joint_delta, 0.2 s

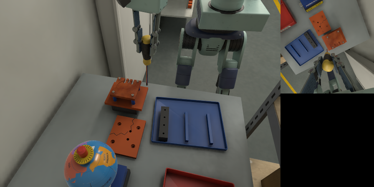R joints 72 30 46 97 -24 63 0, 424 -303 260, 1 -1 -100, -31 -95 0, 32. Torso joints 396. Base. Camera 902 -241 589, -65 -12 -75, -14 99 -3

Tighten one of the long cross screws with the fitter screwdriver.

R551521564478461536286491 T501 B500500500
